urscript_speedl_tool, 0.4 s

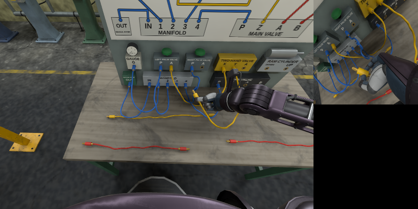R 144 421 306, -87 44 23, 49 69 52, 3, tips 15 26 91, 15 47 93, 5 38 53, -8 35 47, -18 34 43. Base. Head 2 56. Camera 1445, 0 83 56, 100 0 0

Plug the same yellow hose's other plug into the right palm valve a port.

speedl(in_tool([0.107, 0.055, -0.050, 0.07, 0.34, 0.64]), a=5)
rq_move(255)
set_thumb([-0.001, 0.000, 0.002])
set_index([0.000, 0.000, 0.000])
set_middle([0.000, 0.000, 0.000])
set_ring([0.000, 0.003, -0.001])
set_little([-0.001, 0.002, 0.000])
set_base([0.000, 0.000, 0.000])
set_head([0.00, 0.00])
